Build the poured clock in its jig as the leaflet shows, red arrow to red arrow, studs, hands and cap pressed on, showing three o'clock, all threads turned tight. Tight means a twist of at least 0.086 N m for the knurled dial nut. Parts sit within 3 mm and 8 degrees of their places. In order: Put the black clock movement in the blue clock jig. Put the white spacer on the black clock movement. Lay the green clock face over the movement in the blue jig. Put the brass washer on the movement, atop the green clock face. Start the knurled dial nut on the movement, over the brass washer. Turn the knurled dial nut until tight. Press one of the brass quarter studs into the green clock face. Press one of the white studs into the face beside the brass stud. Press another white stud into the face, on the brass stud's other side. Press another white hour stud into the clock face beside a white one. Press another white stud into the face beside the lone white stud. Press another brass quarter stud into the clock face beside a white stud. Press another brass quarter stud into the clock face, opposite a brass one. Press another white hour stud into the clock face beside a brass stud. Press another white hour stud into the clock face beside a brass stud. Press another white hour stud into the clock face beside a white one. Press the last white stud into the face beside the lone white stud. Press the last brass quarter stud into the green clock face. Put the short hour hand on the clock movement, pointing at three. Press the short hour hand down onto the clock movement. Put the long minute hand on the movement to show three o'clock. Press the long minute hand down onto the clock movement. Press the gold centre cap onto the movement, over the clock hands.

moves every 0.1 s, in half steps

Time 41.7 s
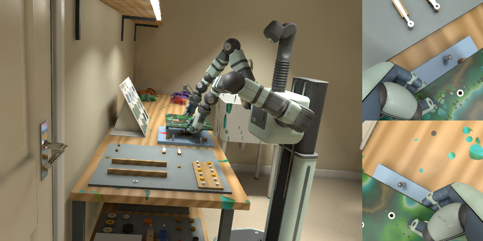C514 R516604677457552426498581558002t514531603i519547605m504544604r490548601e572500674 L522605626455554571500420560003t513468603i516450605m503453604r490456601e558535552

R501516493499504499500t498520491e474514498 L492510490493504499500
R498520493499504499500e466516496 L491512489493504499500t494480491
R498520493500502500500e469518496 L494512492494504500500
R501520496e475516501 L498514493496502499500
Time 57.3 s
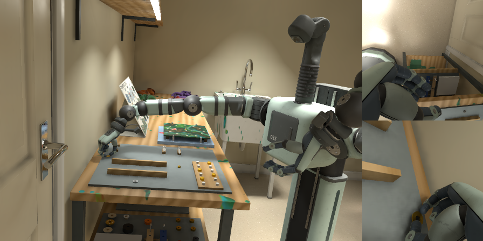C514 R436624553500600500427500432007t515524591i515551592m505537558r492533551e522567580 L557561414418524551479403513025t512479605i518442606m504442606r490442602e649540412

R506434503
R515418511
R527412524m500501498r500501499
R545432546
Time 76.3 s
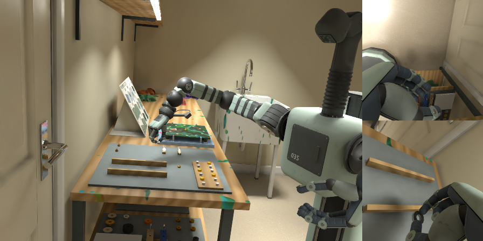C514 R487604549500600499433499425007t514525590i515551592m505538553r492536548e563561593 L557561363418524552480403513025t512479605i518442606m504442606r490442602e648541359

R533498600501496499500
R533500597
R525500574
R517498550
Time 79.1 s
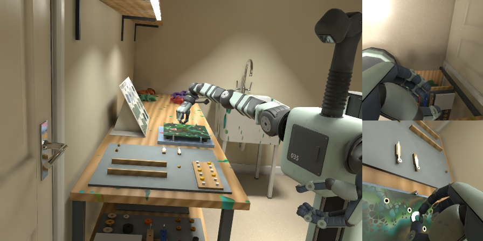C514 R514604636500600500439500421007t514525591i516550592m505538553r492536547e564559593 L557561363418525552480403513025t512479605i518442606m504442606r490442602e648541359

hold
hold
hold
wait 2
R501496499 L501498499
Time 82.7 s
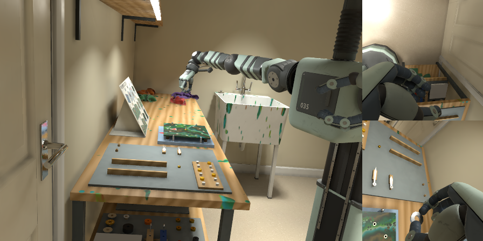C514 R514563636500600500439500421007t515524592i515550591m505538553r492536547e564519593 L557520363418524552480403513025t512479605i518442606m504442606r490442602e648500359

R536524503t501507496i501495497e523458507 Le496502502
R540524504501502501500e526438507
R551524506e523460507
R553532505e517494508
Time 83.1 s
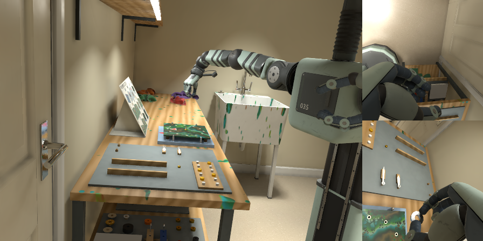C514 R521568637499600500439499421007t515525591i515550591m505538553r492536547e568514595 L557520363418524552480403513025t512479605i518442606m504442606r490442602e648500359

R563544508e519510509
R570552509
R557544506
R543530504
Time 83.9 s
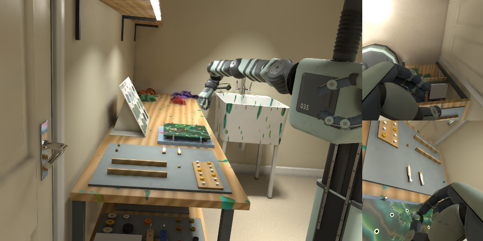C514 R542584640500600500439500421007t515525591i515550591m505538553r492536547e571524597 L557520363418524552480403513025t512479605i518442606m504442606r490442602e647500359

R544532505
R551534506e556482516
R556538507t499506497i501493497e560488517
R568548511e563502514
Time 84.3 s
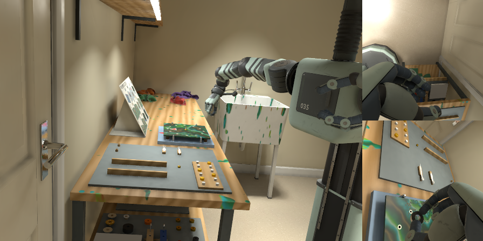C514 R552592641500600500439500421007t515525591i515550592m505538553r492536547e582521600 L557520363418524552480403513025t512479605i518442606m504442606r490442602e648500359

R558552504e556508510
R498530485500496500500e526492504
R439506466500494500500e499476499
R416498453503494500500e479478497
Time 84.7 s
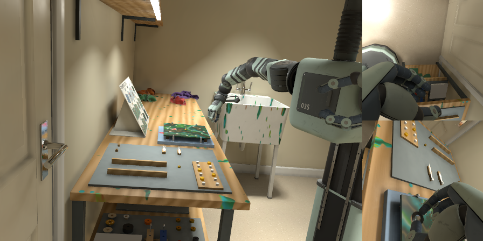C514 R553599638500600499441499420007t514525591i515550592m505538553r492536547e589520601 L558520364418524552480403514025t512479605i518442606m504442606r490442602e648500359

R415498450503494500500e473484497
R420498449500492500500
R424498444499492501500
R428498443499494501500
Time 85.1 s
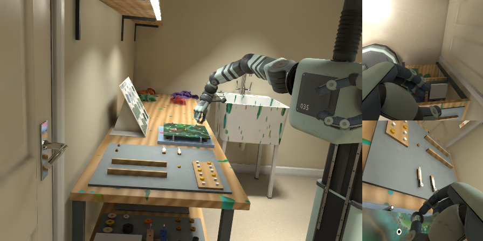C514 R534599627500600500445500416007t514525591i515550592m505538553r492536547e582517600 L557520363418525552479403513025t512479605i518442606m504442606r490442602e647500359

R431498440500494500500
R432496435500494500500
R436496431499494501500
R440498429500494503500
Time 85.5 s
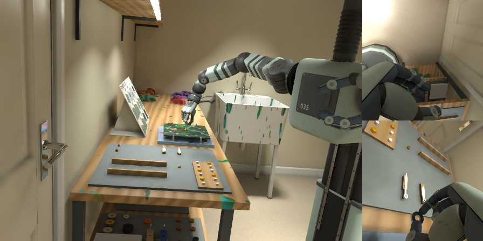C514 R519599613500600500449500414007t514525591i515550592m505538553r492536547e576516598 L557520363418524552480403513025t512479605i518442606m504442606r490442602e648500359

R441494428501494501500
R445482426500494500500
R451470423500492500500
R454460420500492500500
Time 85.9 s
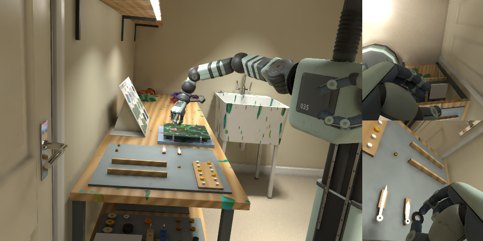C514 R506596596500600501454500411007t514525591i515550592m505538553r492536547e571517597 L557520363418524552480403513025t512479605i518442606m504442606r490442602e648500359

R458454419500494500500e477520490
R462452417500494500500e476524491
R463452415499492501500
R469456415499494499500
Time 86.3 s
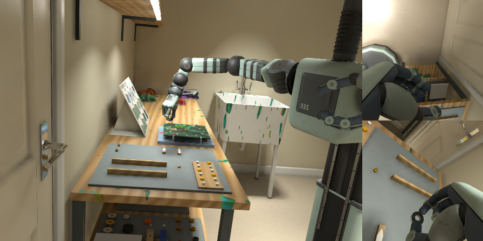C514 R497586578499600501458500409007t514525591i515550592m505538553r492536547e566521594 L557520363418524552480403513025t512479605i518442606m504442606r490442602e648500359

R472454412499494499500
R476454411500494500500
R481454410500492500500e468504482
R484454410499492501500e466498480
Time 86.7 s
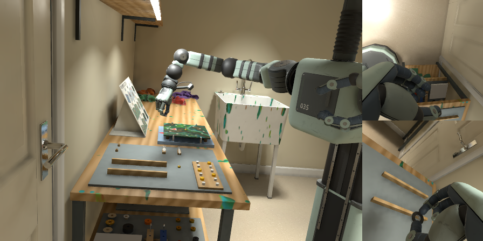C514 R491576559500600501463501407007t514525591i515550592m505538553r492536547e559523591 L557520363418524552480403513025t512479605i518442606m504442606r490442602e648500359

R487452410499494501500e466496478
R493454410499494499500e466490475
R496454410500494500500e466484475
R500454411500494500500e469478472
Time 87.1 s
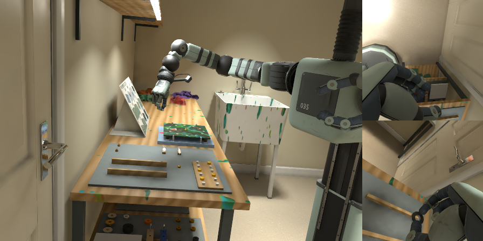C514 R488566539500600500467500405007t514525591i515550592m505538553r492536547e552521586 L557520363418524552480403513025t512479605i518442606m504442606r490442602e648500359

R502460423500494500500e472476474
R504476457
hold
hold
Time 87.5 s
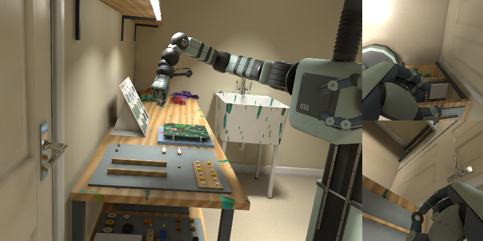C514 R489561528500600501470501405007t514525591i515550592m505538553r492536547e549518583 L557520363418524552480403513025t512479605i518442606m504442606r490442602e648500359

hold
R501498501
hold
R501498499 B499496497
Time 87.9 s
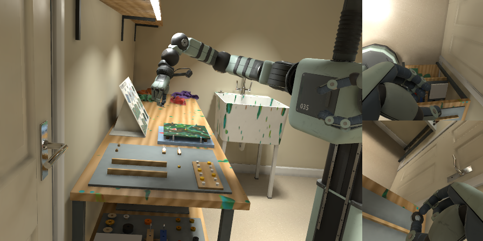C514 R489561528500600500470500405007t514525591i515550592m505538553r492536547e549518583 L557520363418524552480403513025t512479605i518442606m504442606r490442602e648500359

B496487491
B492476483
B488466476
B485457469
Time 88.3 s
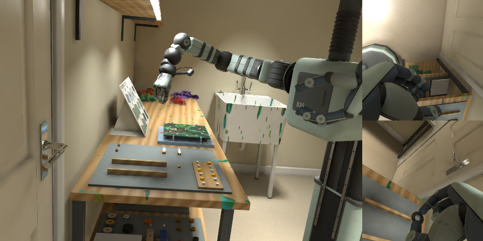C514 R490561544500600501465501406007t514525591i515550592m505538553r492536547e553518597 L551521376421524556480403514025t512479605i518442606m504442606r490442602e641500369

B482449463
B480444459
B479442457
B479441457
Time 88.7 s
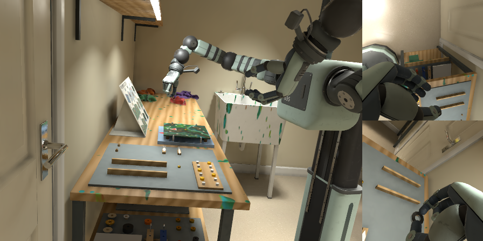C514 R498561588500600500454500411007t514525591i515550592m505538553r492536547e566518631 L538520414428524565482403517025t512479605i518442606m504442606r490442602e626500394

B480442458
B481446460
B482452464
B485459470
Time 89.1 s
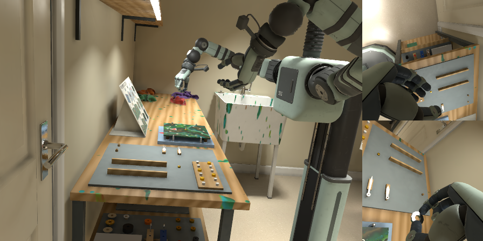C514 R511561630500600500444500417007t514525591i515550592m505538553r492536547e584518664 L529520452437525573484403519025t512479605i518442606m504442606r490442602e615500421

B489468477
B493478485
B497490493
hold
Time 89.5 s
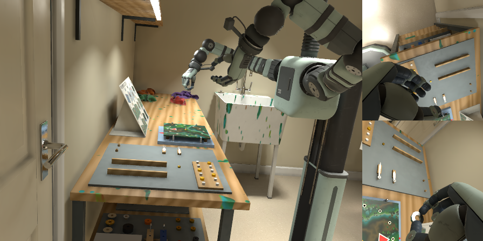C514 R518561647500600500440500420007t514525591i515550592m505538553r492536547e592518677 L527520468440525576485403520025t512479605i518442606m504442606r490442602e611500433

hold
hold
hold
hold
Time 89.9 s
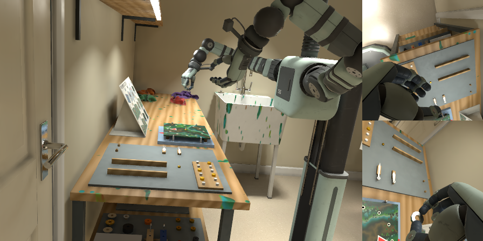C514 R517561645500600501440500420007t514525591i515550592m505538553r492536547e592518676 L527520466440524577485403519025t512479605i518442606m504442606r490442602e611500433

hold
hold
hold
Rt500505498i502493496
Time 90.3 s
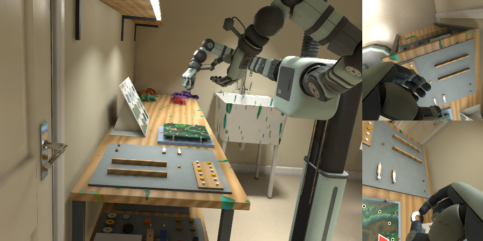C514 R517561646500600500440500420007t514525591i515550592m505538553r492536547e592518677 L527520467440524577485403519025t512479605i518442606m504442606r490442602e611500433

hold
R504502501 L504502501
R504512501e499514499 L504512501e499512501
R503526500e496528499 L503524500e496526502
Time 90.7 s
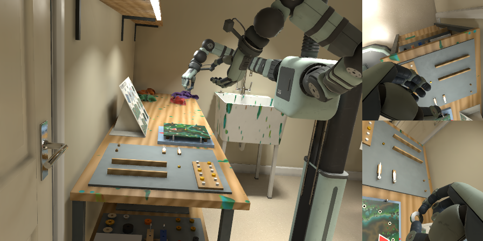C514 R518562646500600500440500420007t514525591i516550592m505538553r492536547e593519677 L527521467441524577485403520025t512479605i518442606m504442606r490442602e611502433

R501536499e496538499 L500536500e496536502
R500544500e497542500 L500546500e500542500
R501550499e499546499 L503550500e501548499
R503548500e499544499 L504548498e499546499
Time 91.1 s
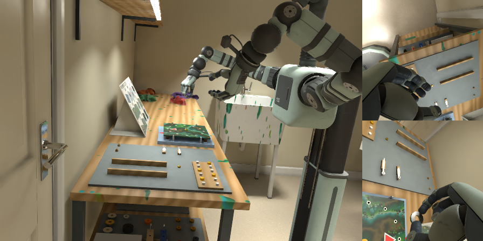C514 R517572646500600500440500420007t514525591i516550592m505538553r492536547e592528677 L527531467441524577485403519025t512479605i518442606m504442606r490442602e611511433

R503542500e499542499 L503542500e499542499
R503536500e499538499 L503536500e499536501
R503540500e499540499 L503540500e499540501
R503542500e497544500 L503542500e497542500
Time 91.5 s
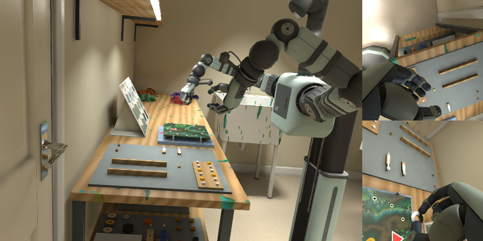C514 R518582646500600500440500420007t514524591i516550592m505538553r492536547e593537677 L527541467440524577485403519025t512479605i518442606m504442606r490442602e611520432

R503536500e496538499 L503538500e497538500
R501532501e496534499 L503532500e499532501
R501534501e497536497 L503534500e499534501
R501538499e499538499 L503538500e499538501
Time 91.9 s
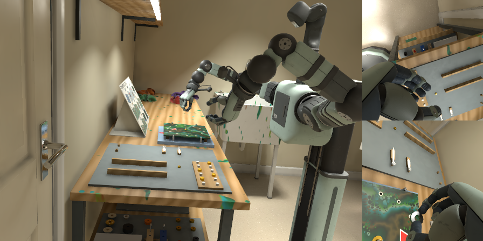C514 R518589646500600500440500420007t514524591i516550592m505538553r492536547e593546677 L527548467440524577485403519025t512479605i518442606m504442606r490442602e611529432

R501540499e499542499 L503540500e497542500
R503538500e496542499 L501538501e496538502
R503536500t501506497e496538499 L501538501e497536500
R503532500e499534499 L503530500e499532501
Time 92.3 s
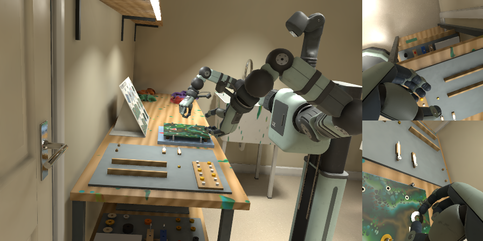C514 R518599646500600500440500420007t514525591i516550592m505538553r492536547e592555677 L527558467441524577485403519025t512479605i518442606m504442606r490442602e611537432

R503524500e494532497 L504522498e496528504
R503510500e494522497 L503512500e496516504
Le496506502
hold
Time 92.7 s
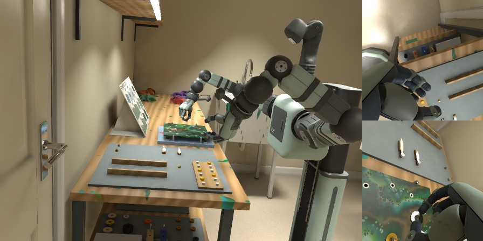C514 R518602646500600500440500420007t514525591i516550592m505538553r492536547e592559676 L527561467440524577485403519025t512479605i518442606m504442606r490442602e611542433

hold
hold
R501502501500500497500
R501512511496500486500
